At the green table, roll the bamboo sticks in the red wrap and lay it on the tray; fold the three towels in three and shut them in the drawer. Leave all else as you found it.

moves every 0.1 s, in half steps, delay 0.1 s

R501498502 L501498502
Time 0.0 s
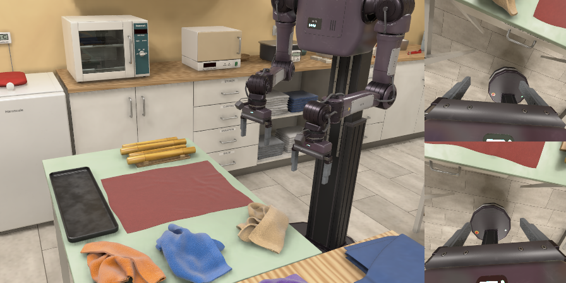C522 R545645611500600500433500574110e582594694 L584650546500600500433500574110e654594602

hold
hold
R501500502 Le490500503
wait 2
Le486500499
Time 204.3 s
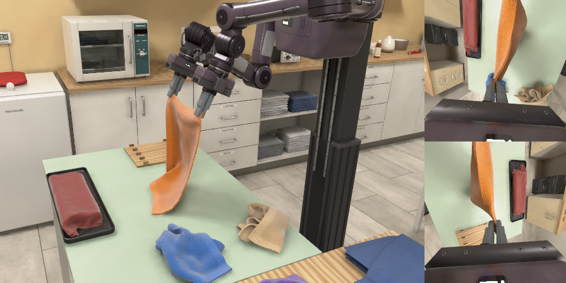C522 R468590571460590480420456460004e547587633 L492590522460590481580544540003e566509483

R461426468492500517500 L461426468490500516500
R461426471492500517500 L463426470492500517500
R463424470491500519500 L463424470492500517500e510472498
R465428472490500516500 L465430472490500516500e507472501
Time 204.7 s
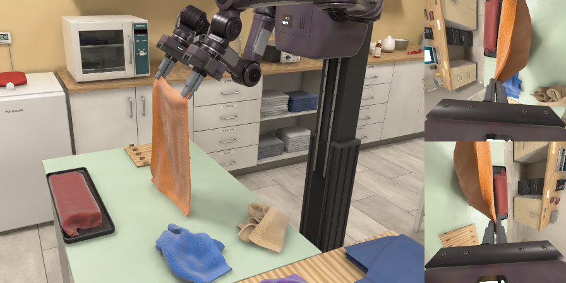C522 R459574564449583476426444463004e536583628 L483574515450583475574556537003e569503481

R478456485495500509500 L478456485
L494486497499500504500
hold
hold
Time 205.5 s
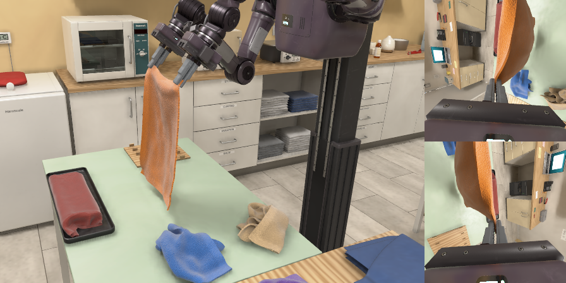C522 R455567560445579473430438465004e530580626 L479567512445579473571561535003e571499481

hold
hold
hold
hold
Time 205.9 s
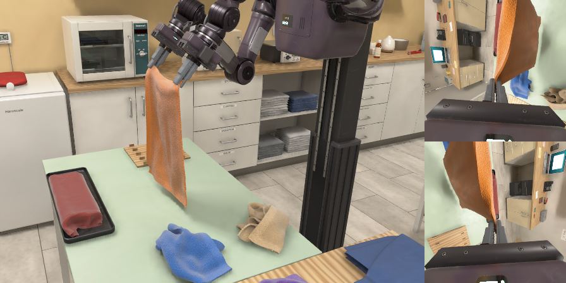C522 R455567560445579473430438465004e530580626 L479567512445579473571561535003e571499481

L502498504
hold
hold
hold
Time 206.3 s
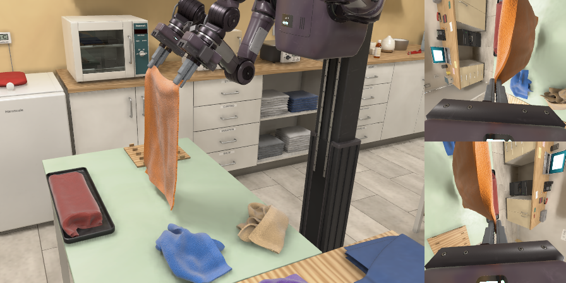C522 R455567560445579473430438465004e530580626 L479567512445579473571561535003e570499481

hold
hold
hold
hold
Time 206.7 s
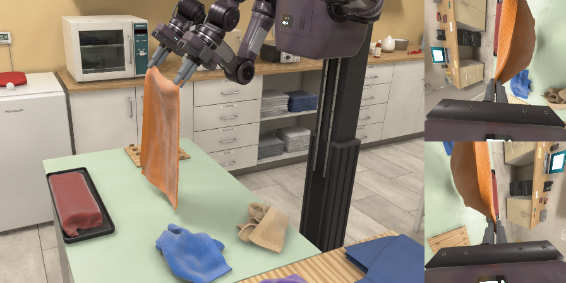C522 R455567560445579473430438465004e530580626 L479567512445579473571561535003e570499481

hold
hold
hold
hold
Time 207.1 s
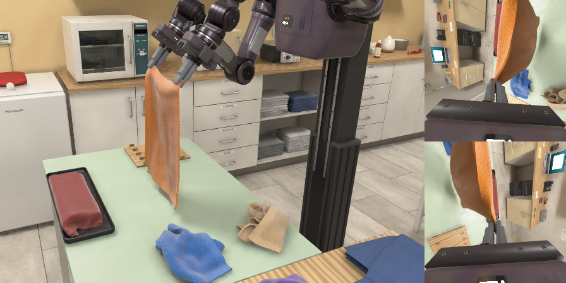C522 R455567560445579473430438465004e530580626 L479567512445579473571561535003e570499481

hold
hold
hold
hold
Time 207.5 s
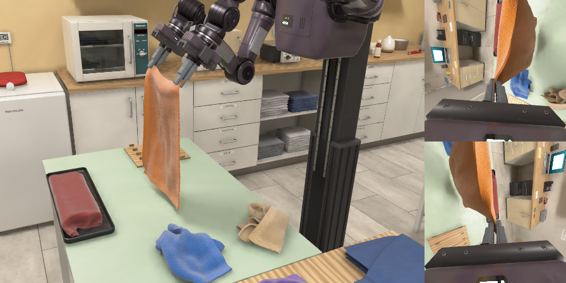C522 R455567560445579473430438465004e530580626 L479567512445579473571561535003e570499481

hold
hold
hold
hold
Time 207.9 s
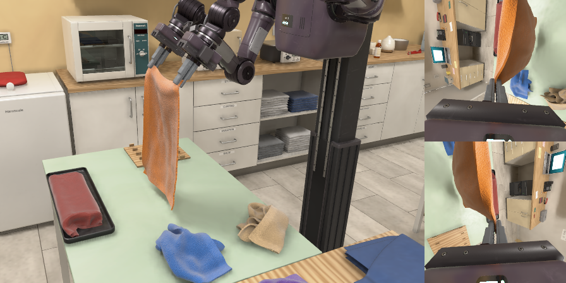C522 R455567560445579473430438465004e530580626 L479567512445579473571561535003e570499481

hold
hold
hold
hold
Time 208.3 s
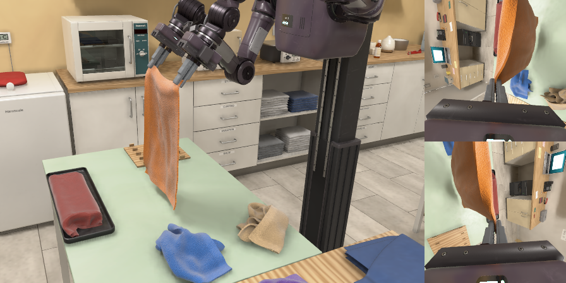C522 R455567560445579473430438465004e530580626 L479567512445579473571561535003e570499481

hold
hold
hold
hold
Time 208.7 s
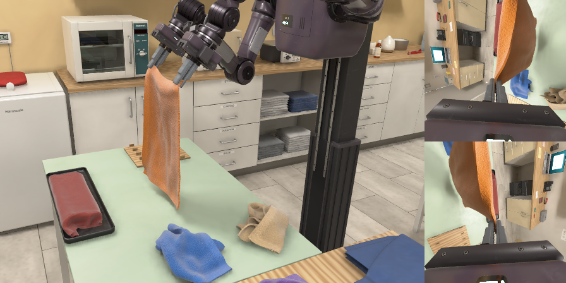C522 R455567560445579473430438465004e530580626 L479567512445579473571561535003e570499481

hold
hold
hold
hold
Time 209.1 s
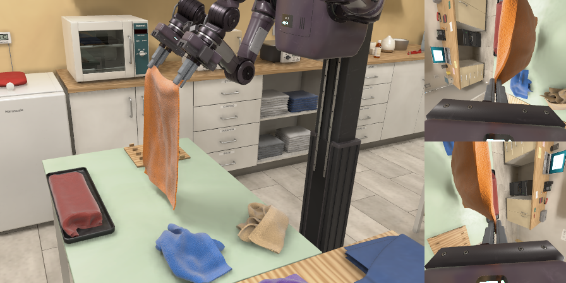C522 R455567560445579473430438465004e530580626 L479567512445579473571561535003e570499481

hold
hold
R519528509501500499500 L517528511500500497500
R533556515503500497500 L532556519501500496500
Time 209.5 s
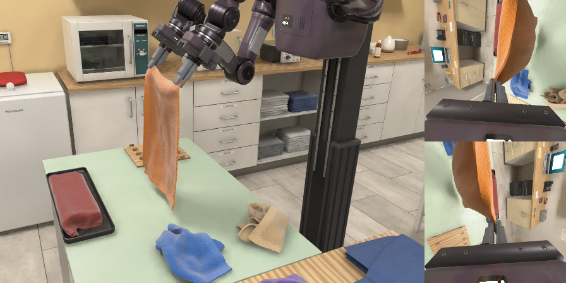C522 R455567561445579473430438465004e530580626 L479567512445579473571561535003e570499481

R539566518503500494500 L539566523503500494500
R539566520503500494500 L539564523503500494500
R547562523503500491500 L544562526504500493500
R552558527504500490500 L552558527505500491500e496520499
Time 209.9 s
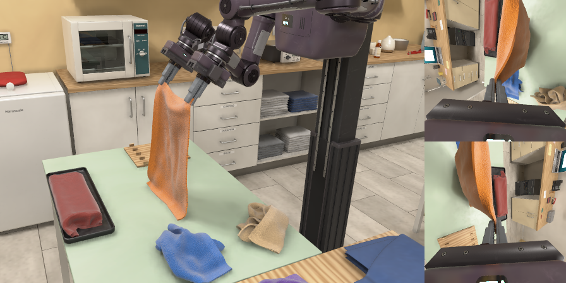C522 R464582564448582475427442463004e535585636 L487582517449582475574557536003e570505481

R556556528505500489500 L556554528505500489500
R556554528505500489500 L557554530505500489500
R556556528505500489500 L557556530505500489500
R554556530505500489500 L556556528505500489500
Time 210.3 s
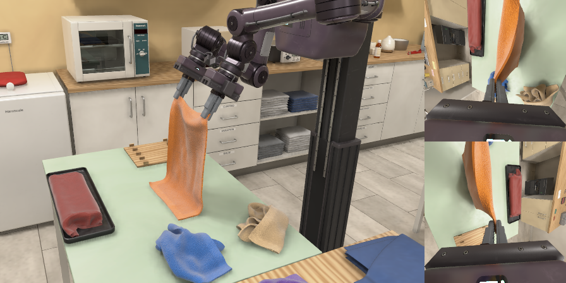C522 R476595570455587478423450461004e545587644 L499595523455587478578550538003e570510480

R554556530505500489500 L556554528505500489500
R556554528505500489500 L556554528505500489500e497526503
R556556528505500489500 L556556528505500489500e496526504
R556556528505500489500 L556554528505500489500e496526504
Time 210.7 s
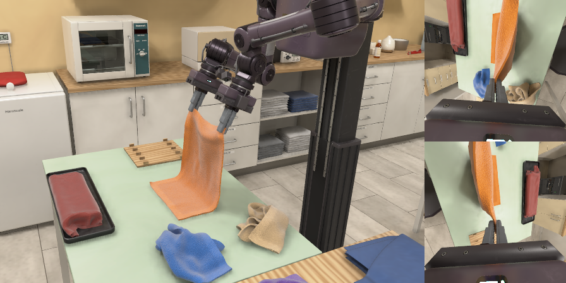C522 R488607576462591481419458459004e553588654 L511608529463591482582541540003e569516480

R556556528505500489500 L557554530505500489500e497532506
R554554530505500489500 L556554528505500489500e499532504
R556556528507500487500 L556556528505500489500e499532504
R556556528507500487500 L556554528505500489500e500534506
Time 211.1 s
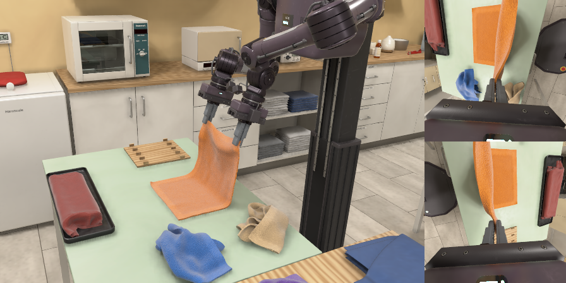C522 R500620583470594485416467458004e558586664 L523620535471595485585533542003e569523482

R556556528505500489500 L557554527505500489500e502534507
R556556528505500489500 L554554527507500490500e503532508
R556556528505500489500 L556556528505500489500
R556554528505500489500 L556556528507500487500
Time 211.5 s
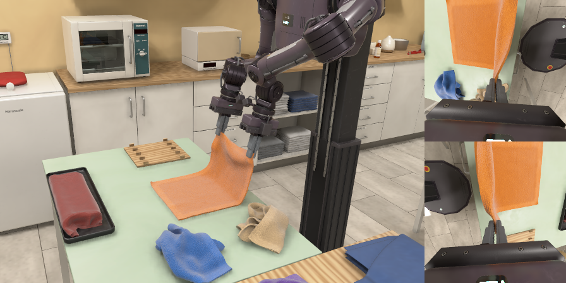C522 R512633589479597490413476457004e560583673 L535633541479597490587523543003e569530483

R556556528507500487500 L556554528507500487500
R552552527505500489500 L553550526507500490500
R534530516 L533530515503500494500
R511508505501500499500
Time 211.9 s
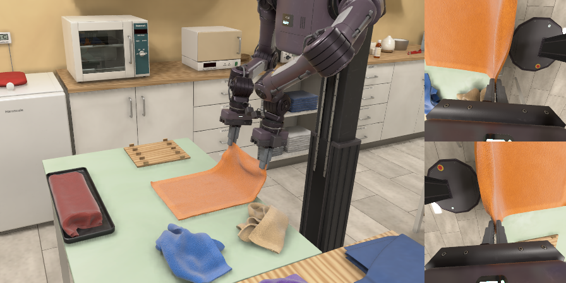C522 R523644594487599494412485456004e560580680 L547644546487599494589514544003e570538485

hold
hold
hold
hold
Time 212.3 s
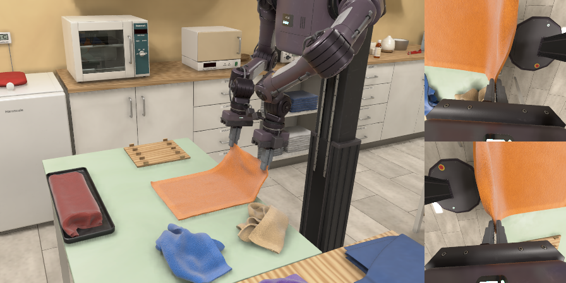C522 R523644594487599494412486456004e559579680 L547644546488599494589514544003e570539486

hold
hold
R501500501 L503500500
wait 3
B499500500
B491500500
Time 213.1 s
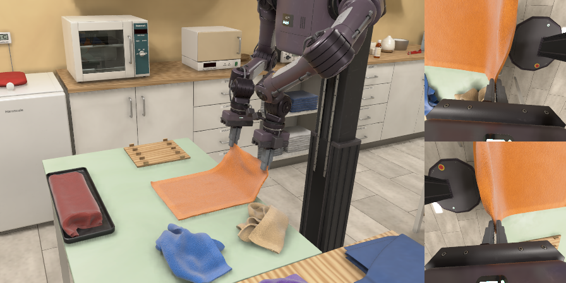C522 R523644594487599494412485456004e559579681 L547644546488599494589514544003e570539485

B477500500
B467500500
B469500500
B481500500
